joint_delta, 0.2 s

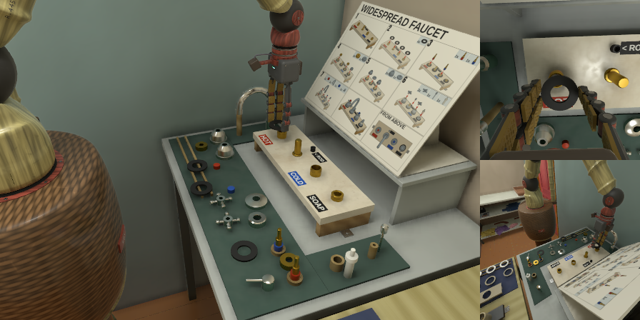R joints -30 35 23 79 0 44 16, 598 330 114, -1 -1 -100, 24 -97 1, 54. Torso joints 252. Camera 398 -597 599, 8 83 -55, 100 -10 -1

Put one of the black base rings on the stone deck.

R499518499483501494505495
